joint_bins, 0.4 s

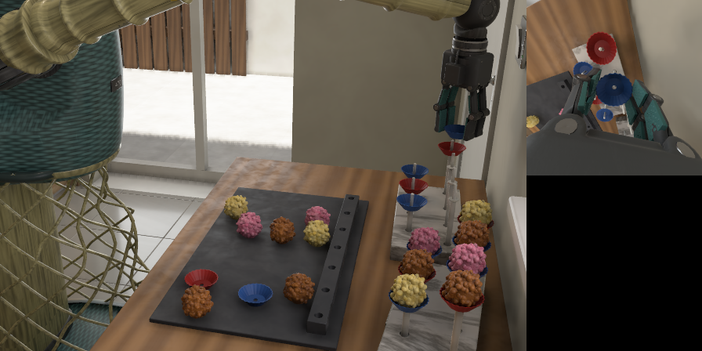R joints 116 13 45 56 -46 -76 -26, 977 -128 210, 0 1 -100, 79 -61 0, 53. Torso joints 603. Base. Camera 842 -1386 627, -18 90 -40, 98 20 0

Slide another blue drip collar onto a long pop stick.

126 132 124 136 127 136 129 112 128 128 128 128
